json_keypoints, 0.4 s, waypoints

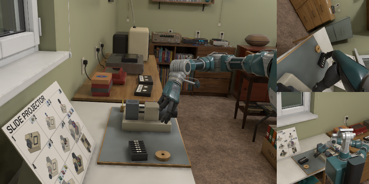R 507 -50 123, 46 10 -88, -21 98 -1, 96, tips 15 -13 123, 24 106 124, 7 106 125, -10 41 65, -22 39 59. Camera 460 1011 555, 14 -94 -31, -99 -16 4
{"arm": {"points": [451.3, -61.9, 229.0, 519.3, -107.1, 123.7, 494.6, 6.2, 122.9], "thumb": [14.8, -12.8, 122.5], "index": [23.7, 105.8, 124.3], "middle": [6.5, 106.3, 125.3], "ring": [-9.9, 41.0, 65.2], "little": [-21.7, 39.4, 59.4]}}

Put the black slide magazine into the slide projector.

{"arm": {"points": [582.5, 96.9, 202.8, 599.0, 41.6, 82.7, 564.3, 152.3, 82.9], "thumb": [15.2, -12.7, 122.9], "index": [23.7, 105.4, 124.0], "middle": [6.4, 105.6, 125.3], "ring": [-9.9, 40.0, 65.7], "little": [-21.8, 39.6, 59.1]}}
